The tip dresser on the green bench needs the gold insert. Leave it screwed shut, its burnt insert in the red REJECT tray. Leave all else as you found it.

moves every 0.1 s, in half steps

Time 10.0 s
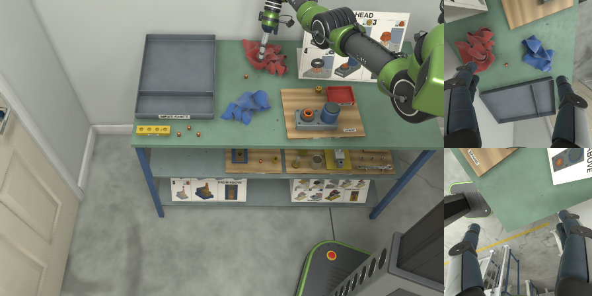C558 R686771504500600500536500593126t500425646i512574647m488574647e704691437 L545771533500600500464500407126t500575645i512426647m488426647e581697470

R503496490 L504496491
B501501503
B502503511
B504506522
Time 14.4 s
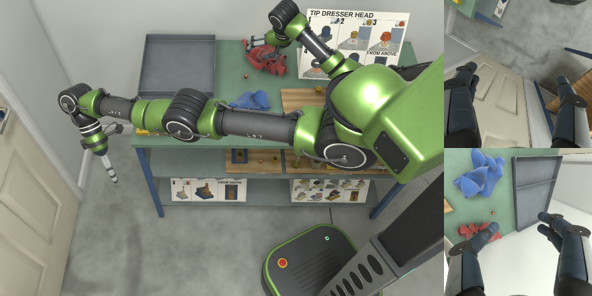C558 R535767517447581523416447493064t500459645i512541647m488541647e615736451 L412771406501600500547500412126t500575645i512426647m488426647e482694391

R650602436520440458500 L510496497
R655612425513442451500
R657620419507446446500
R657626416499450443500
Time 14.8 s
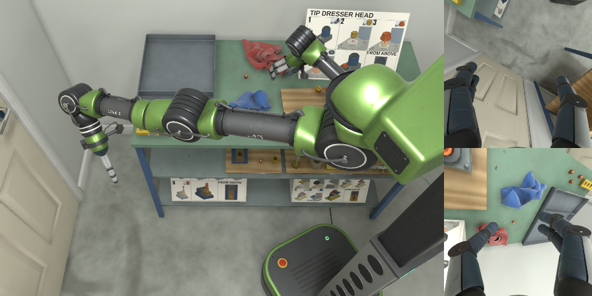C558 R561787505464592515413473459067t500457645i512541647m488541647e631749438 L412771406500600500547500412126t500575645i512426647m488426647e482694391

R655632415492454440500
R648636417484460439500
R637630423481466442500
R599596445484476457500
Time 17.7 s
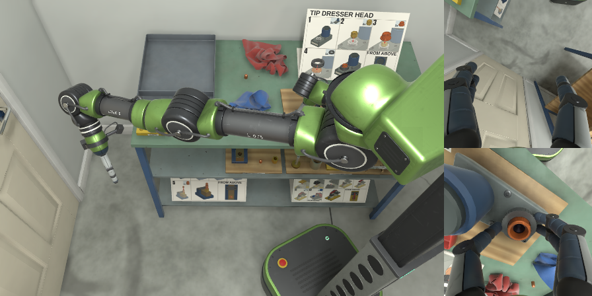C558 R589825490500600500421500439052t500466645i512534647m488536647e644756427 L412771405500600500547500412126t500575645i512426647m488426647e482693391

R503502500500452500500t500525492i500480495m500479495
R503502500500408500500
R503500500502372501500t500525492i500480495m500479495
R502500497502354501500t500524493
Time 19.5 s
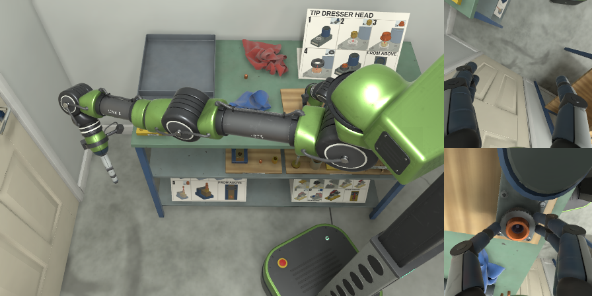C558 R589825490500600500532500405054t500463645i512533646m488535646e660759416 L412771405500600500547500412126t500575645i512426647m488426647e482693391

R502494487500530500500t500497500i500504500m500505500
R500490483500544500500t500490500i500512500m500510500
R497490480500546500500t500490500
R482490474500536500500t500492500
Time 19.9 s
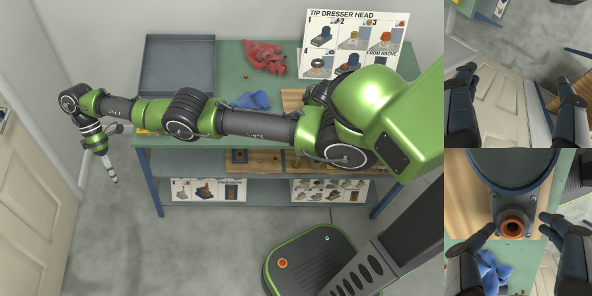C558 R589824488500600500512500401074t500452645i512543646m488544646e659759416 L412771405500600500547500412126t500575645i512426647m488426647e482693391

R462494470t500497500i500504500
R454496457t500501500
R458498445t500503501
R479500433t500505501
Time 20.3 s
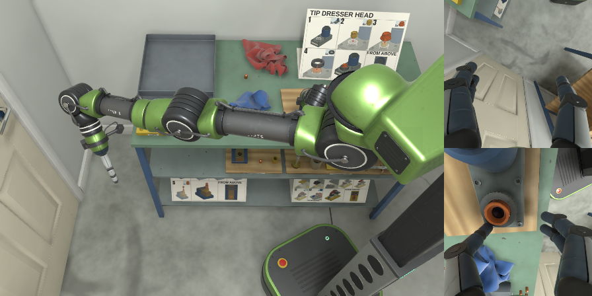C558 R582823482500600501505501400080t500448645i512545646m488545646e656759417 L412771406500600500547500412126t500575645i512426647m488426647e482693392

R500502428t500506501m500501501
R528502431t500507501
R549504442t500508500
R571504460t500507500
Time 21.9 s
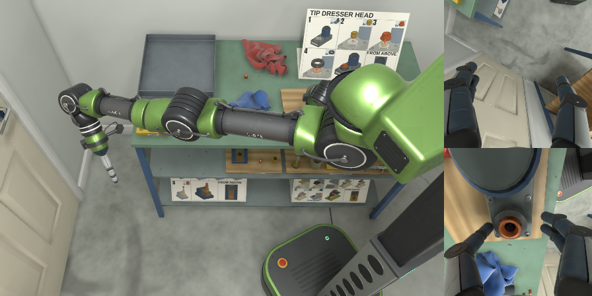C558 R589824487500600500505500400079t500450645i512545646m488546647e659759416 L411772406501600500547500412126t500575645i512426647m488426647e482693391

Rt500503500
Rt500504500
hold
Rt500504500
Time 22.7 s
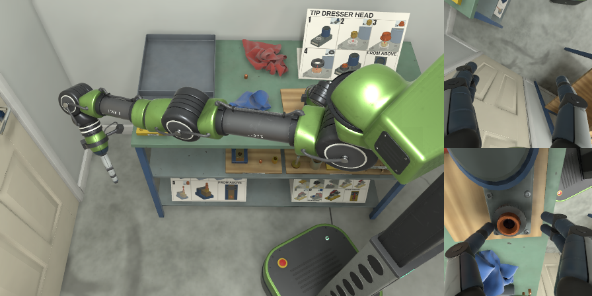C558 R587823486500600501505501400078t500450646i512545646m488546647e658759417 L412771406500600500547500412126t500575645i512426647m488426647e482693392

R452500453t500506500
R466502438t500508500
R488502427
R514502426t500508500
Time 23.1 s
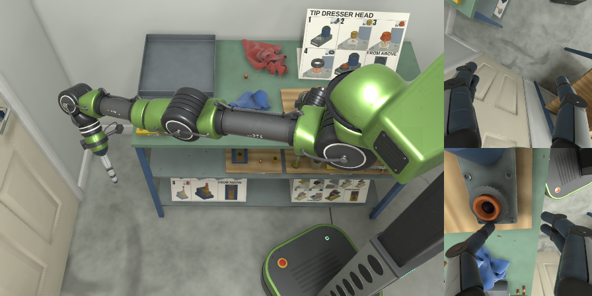C558 R581823478500600501506501400076t500453646i512545646m488546647e657759416 L411772406501600500547500412126t500575645i512426647m488426647e482693391

R541502433497502500500t500508500
R561502450
R573504471t500502500
R574502497t500498500
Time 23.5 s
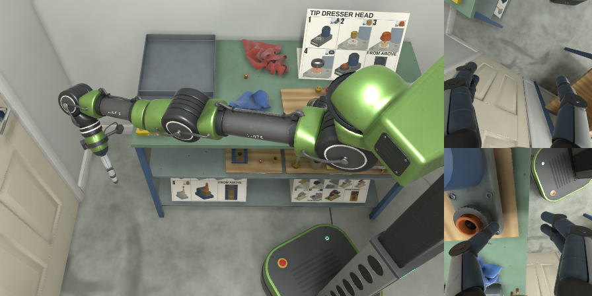C558 R589824470500600500505500400069t500459645i512545646m488546647e665759411 L412771405500600500547500412126t500575645i512426647m488426647e482693392

R568500519t500495500
R555498540t500495500
R538498557t500494500
R516498566t500493500
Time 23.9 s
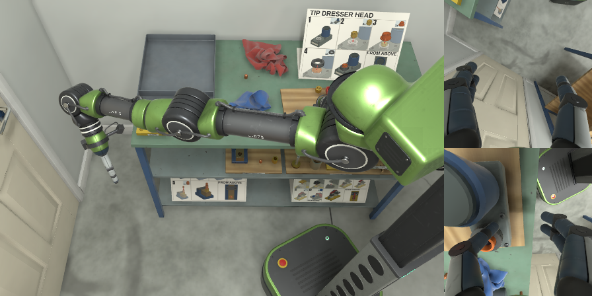C558 R597824475500600499505499400070t500459645i512545646m488546647e669759409 L412771405500600500547500412126t500575645i512426647m488426647e482693392

R493498571t500492500
R468498565t500491500
R445496552t500492500
R430496529
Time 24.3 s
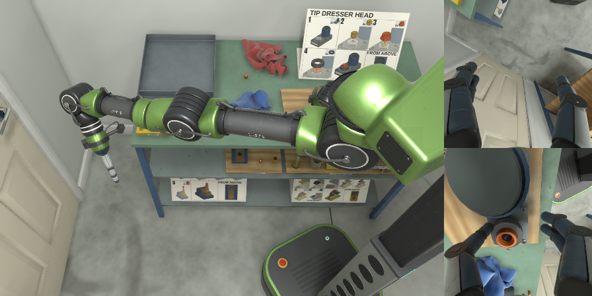C558 R595824485500600499504499400079t500450645i512545646m488546647e662759413 L412771406500600500547500412126t500575645i512426647m488426647e482693392

R427498502
R436498476t500502500
R450498457t500503500
R469498441t500505500
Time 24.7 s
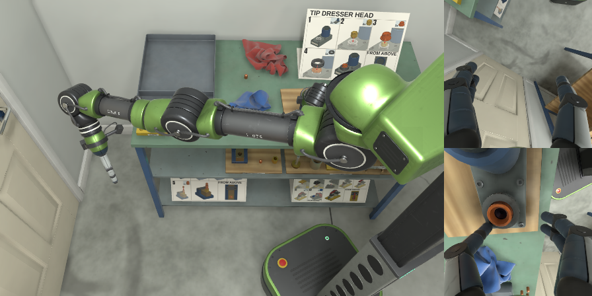C558 R583823484500600500505500400081t500447645i512545646m488546647e656759417 L411772405501600500547500412126t500575645i512426647m488426647e482693391

R490498431t500506500
R514500429t500507500
R538502434t500508500
R561504450t500508500
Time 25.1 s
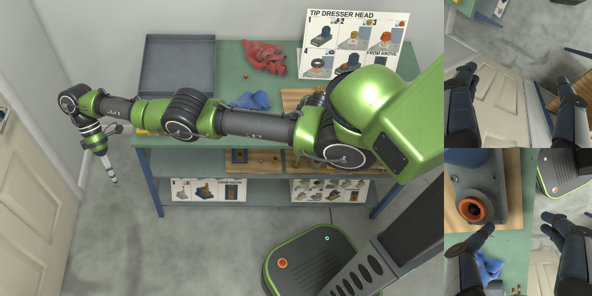C558 R583823473499600501506501400074t500454645i512545646m488546647e660759414 L411772405501600500547500412126t500575645i512426647m488426647e482693391

R578504470t500506500
R580504496
R574500521t500499501
R557500541t500497501
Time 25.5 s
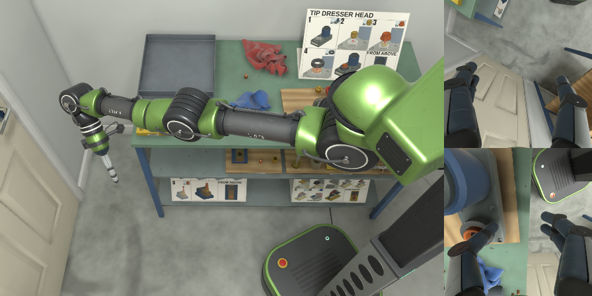C558 R595823472499600500505500400070t500459645i512545646m488546647e668759409 L412771406500600500547500412126t500575645i512426647m488426647e482693392

R538498557t500495500
R515498565t500494500
R491498570t500493500
R469498564t500492500
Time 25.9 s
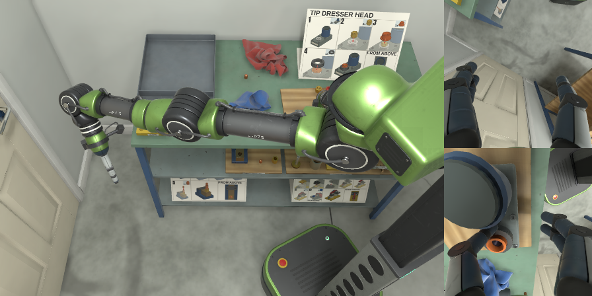C558 R598824481500600499504499400073t500455646i512545646m488546647e667759410 L412771405500600500547500412126t500575645i512426647m488426647e482693392

R445496552t500493500
R432496530t500496500
R427498502
R433498476t500502500
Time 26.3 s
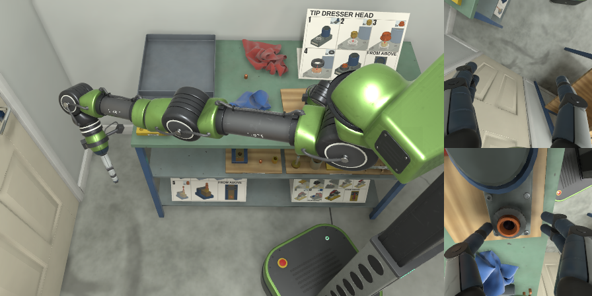C558 R587823486500600500505500400081t500448646i512545646m488546647e658759416 L412772406500600500547500412126t500575645i512426647m488426647e482693392

R447498454t500503500
R466496441t500505500
R490498431t500506500
R516500430t500508500
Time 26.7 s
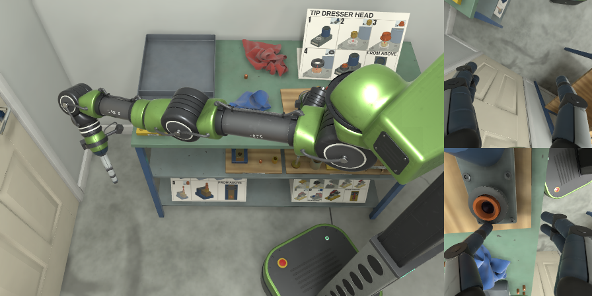C558 R581823478500600500506500400080t500448645i512545646m488546647e656759417 L411771406500600500547500412126t500575645i512426647m488426647e482693391

R540502435t500508500
R561502450t500507500
R578502470t500504500
R580502496
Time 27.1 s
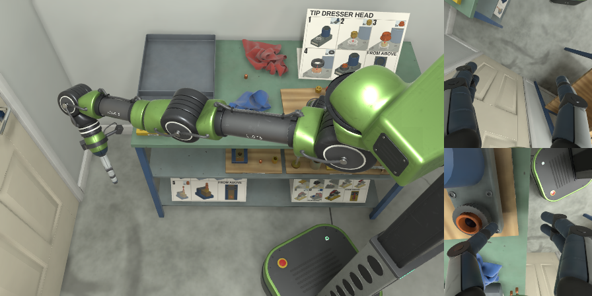C558 R589823470500600500506500400071t500457645i512545646m488546647e665759411 L412771405501600500547500412126t500575645i512426647m488426647e482693392

R572502523t500499500
R556500543t500497500
R538500557t500495500
R515498565t500494501
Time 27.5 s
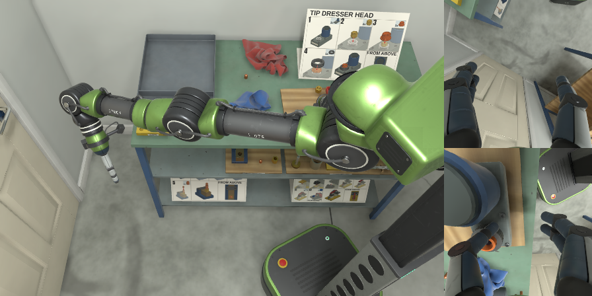C558 R598823476500600499505499400070t500459645i512545646m488546647e669759409 L412771405500600500547500412126t500575645i512426647m488426647e482693392

R492498569t500492501
R469498564t500492500
R445496552t500493500
R444496533
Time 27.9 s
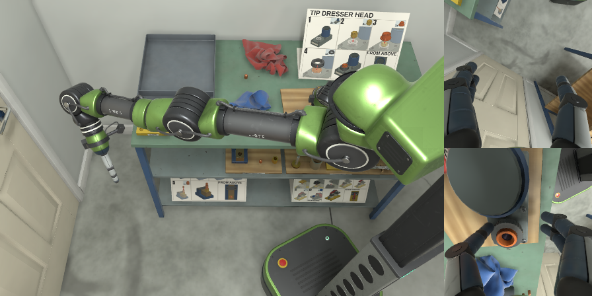C558 R593823486500600499504499400079t500449646i512545646m488546647e662759413 L412771406500600500547500412126t500575645i512426647m488426647e482693392

R459496515
Rt500501500
Rt500503500
Rt500504500
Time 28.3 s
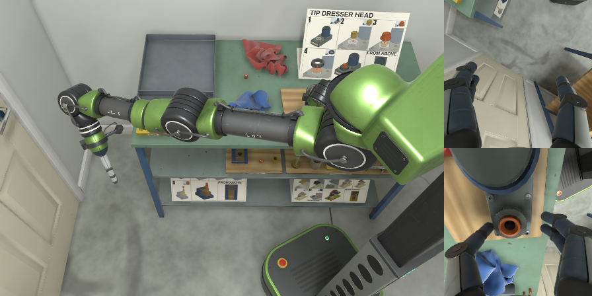C558 R589823487500600500505500400079t500450646i512545646m488546647e658759416 L411772405501600500547500412126t500575645i512426647m488426647e482693391

Rt500504500
Rt500504500
Rt500505500
hold
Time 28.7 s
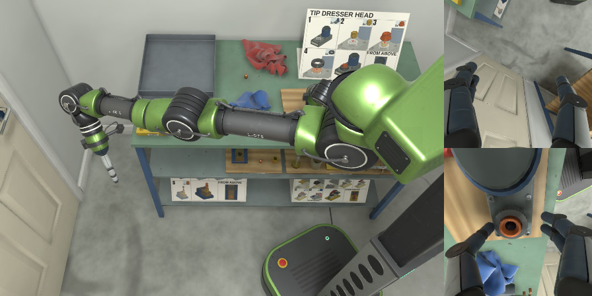C558 R589823487500600500505500400077t500452646i512545646m488546647e658759416 L412771406500600500547500412126t500575645i512426647m488426647e482693392

R490500493t500505500
R469500485
R454500472
R451500455t500506500
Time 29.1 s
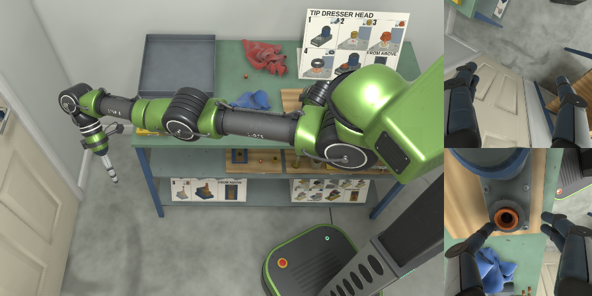C558 R584823485500600500505500400077t500451645i512545646m488546647e657759417 L412771406500600500547500412126t500575645i512426647m488426647e482693391

R466500441
R486500431t500507500
R493500451
R489500492
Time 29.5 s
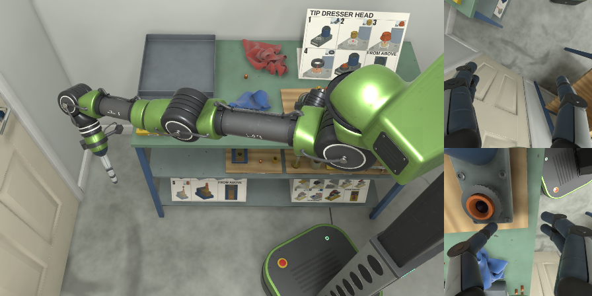C558 R581823477500600500505500400071t500457645i512545646m488546647e657759416 L411772405501600500547500412126t500575645i512426647m488426647e482693391

R490498537
R504496567t500499500
R526500570t500502500i500495501m500496500
R543504556t500501500i500495500
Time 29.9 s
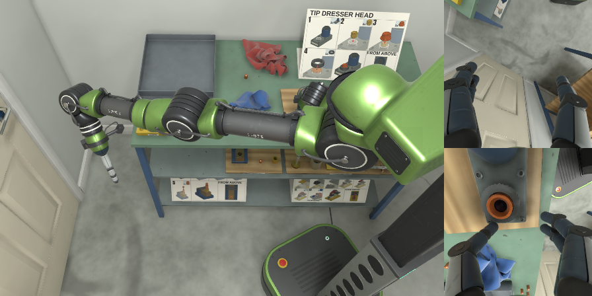C558 R581823486500600499505499400068t500458645i512543647m488544647e653759419 L412771406500600500547500412126t500575645i512426647m488426647e482693392

R549506538m500496500
R548506525t500503500i500499500m500499500
R537504517t500507499i500496500m500496499
R525504510t500499500i500499500m500498500
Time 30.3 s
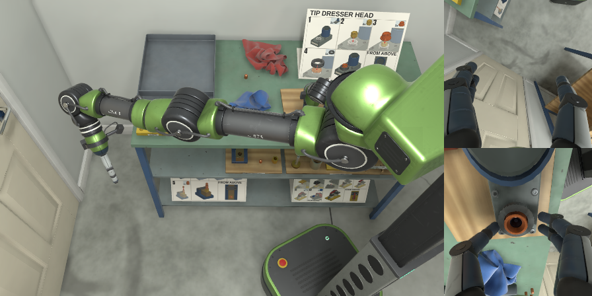C558 R588824490500600500505500400061t500462645i512540646m488541647e656759418 L412771405500600500547500412126t500575645i512426647m488426647e482693391

Rt500500501i500495500m500492500
R506502502500502500500t500499500i500495500m500495500
Rm500495500
Ri500495500m500495500
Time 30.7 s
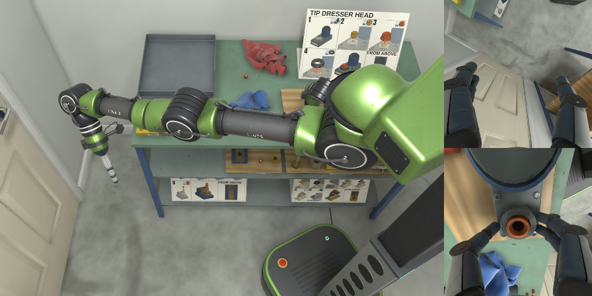C558 R588824490500600500504500400057t500461645i512536647m488535647e656759418 L412771406500600500547500412126t500575645i512426647m488426647e482693392

Rt500501500i500499500m500499500
R503500500500498500500t500507499i500495499m500496499
R503498500t500516497i500489498m500490498
R503496500t500524494i500482496m500483496
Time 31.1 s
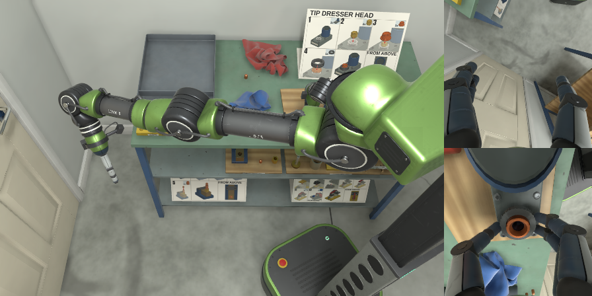C558 R589825490500600499505499400050t500465644i512534646m488532646e656759418 L412771405500600500547500412126t500575645i512426647m488426647e482693392

R503492500t500523494i500481496m500482496
R503486500t500524493i500478495m500479495
R501486498t500523494m500480495
Ri500480495
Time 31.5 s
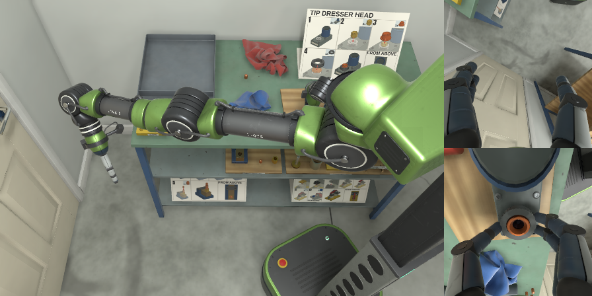C558 R588823491500600499505499400049t500466644i512533646m488532646e656759418 L412771406500600500547500412126t500575645i512426647m488426647e482693392

Rt500522495i500481496m500482496
R503496500t500521495
R503496500m500483496
Rt500520495i500482496
hold
R504496498
R504492498
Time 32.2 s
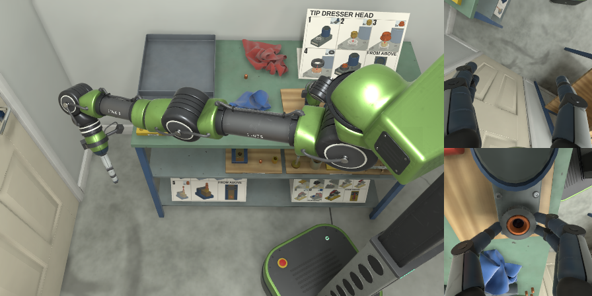C558 R588823490500600499505499400049t500466644i512533646m488532646e656759418 L412771406500600500547500412126t500575645i512426647m488426647e482693392

R503486500
R503480500
R503472500
R503464500
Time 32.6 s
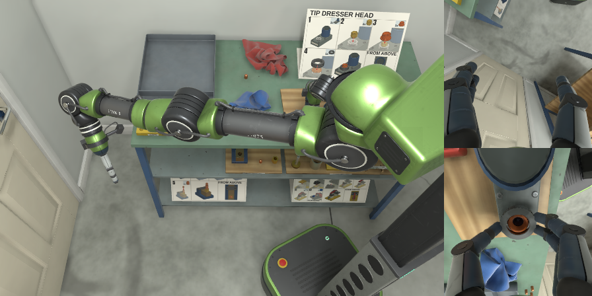C558 R588821490500600500505500400049t500466644i512533646m488532646e657759418 L412771406500600500547500412126t500575645i512426647m488426647e482693392

R497460508502504501500t500519496m500484497
R488456521500512500500i500483497
R474460543500522500500
R459470567500534500500
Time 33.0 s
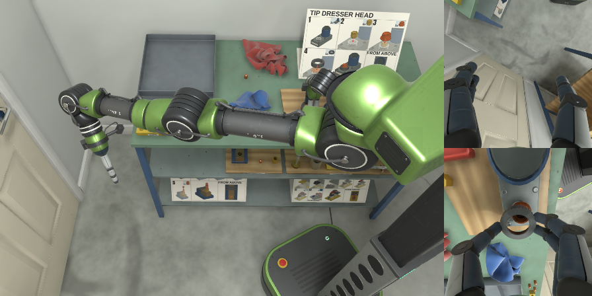C558 R587814493500600500500500400049t500466645i512533647m488531646e654759420 L412771405500600500547500412126t500575645i512426647m488426647e482693392

R449494581500542500500t500518496m500485496
R445526586500548500500
R453556575501550498500i500484497m500486497
R466582557501550498500t500517496i500485496
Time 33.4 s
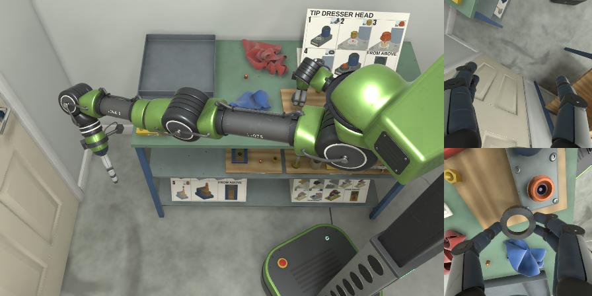C558 R579815504500600499480499402049t500466645i512533647m488531646e640754432 L412771406500600500547500412126t500575645i512426647m488426647e482693392

R479592536503544500500
R490588520502534501500t500517497
R497572508i500485497
R502552501
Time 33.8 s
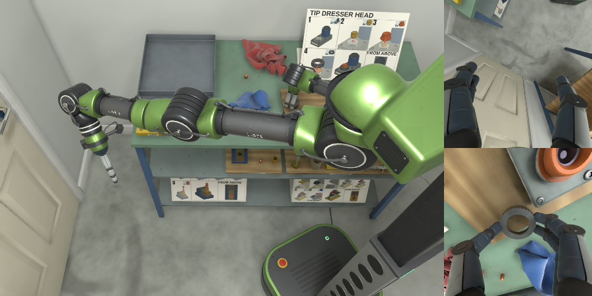C558 R575831510500600500458500409049t500465645i512533646m488531646e631749441 L411771406500600500547500412126t500575645i512426647m488426647e482693391

R503536500502504501500
R503522500
R503514500
R501506498500500500500
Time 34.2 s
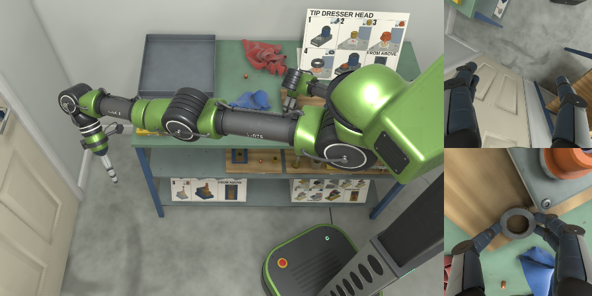C558 R575836511500600500456500410049t500465645i512533646m488531646e629747442 L412771406500600500547500412126t500575645i512426647m488426647e482693391

hold
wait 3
Rt500509499i500493499m500493499
Rt500499500i500499500m500500501
Rt500499500i500501500m500502500
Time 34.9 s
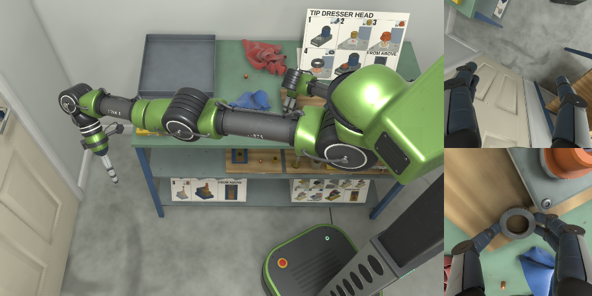C558 R575836511500600500456500410051t500464645i512533646m488532647e629747442 L412771405500600500547500412126t500575645i512426647m488426647e482693392

R503500500t500498500i500503500m500503500
R503494500t500497500i500504500m500504500
R504486498t500497500i500504500m500504500
R504478498
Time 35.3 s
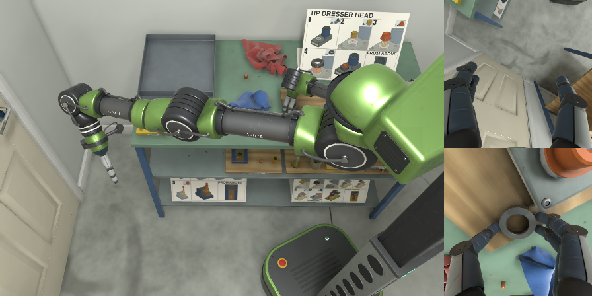C558 R575835511500600500456500410058t500461645i512537646m488535647e629747442 L412771406500600500547500412126t500575645i512426647m488426647e482693391

R504468498t500504500i500495500m500495500
R506454495500498500500i500495500m500495500
R509440491500494500500t500505500i500495500m500495500
R515426479500482500500t500505500i500496500
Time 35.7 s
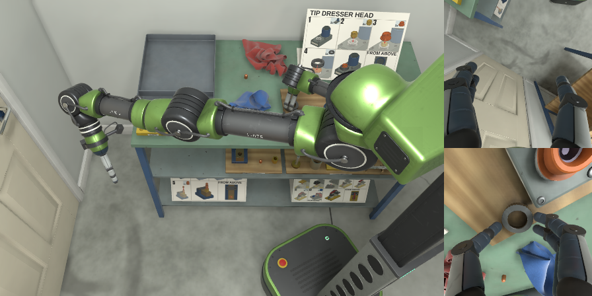C558 R575829510500600500457500410051t500465645i512533647m488532647e631749440 L412771406500600500547500412126t500575645i512426647m488426647e482693391

R525420466499468502500m500497500
R537426445497458500500t500510498i500492498m500491498
R548438431497454500500t500503500i500497500m500497500
R555458421497452500500t500499500i500501500m500502500
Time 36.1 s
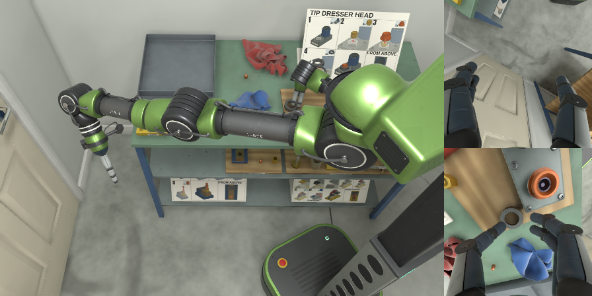C558 R579819505500600500471499404039t500471644i512528646m488527646e642755431 L412771406501600500547500412126t500575645i512426647m488426647e482693391

R557476421497454500500t500496501
R549494432498462499500
R539506446500470500500
R523508468
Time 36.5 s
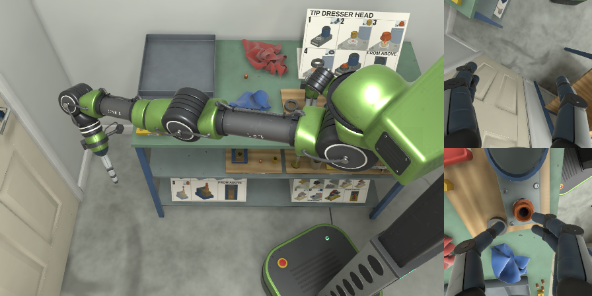C558 R587815494500600499494499400044t500469645i512530646m488530646e653758421 L412771405500600500547500412126t500575645i512426647m488426647e482693391

R513506482499490502500
hold
hold
R504500498
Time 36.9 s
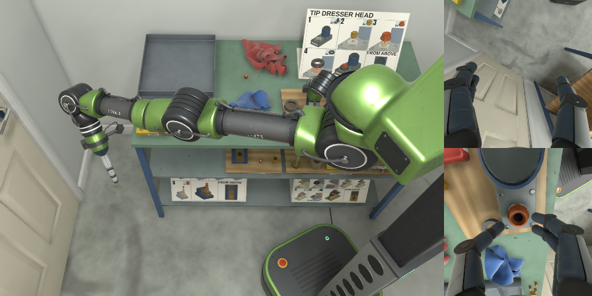C558 R588817491500600498500498400045t500469645i512530646m488530646e656759419 L412771406500600500547500412126t500575645i512426647m488426647e482693392

hold
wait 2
R504508501
R504518501
R504526501
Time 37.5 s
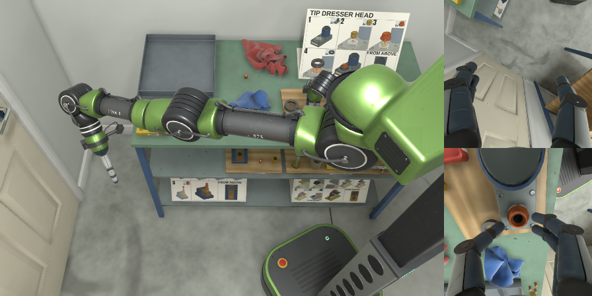C558 R589818491500600498500498400045t500469645i512530646m488530646e656759419 L412771406500600500547500412126t500575645i512426647m488426647e482693392

R504528501t500503500i500497500m500497500
R506524499t500505499m500496499
R503518500t500503500m500497500
R503510500500502500500t500504500i500496500m500496500
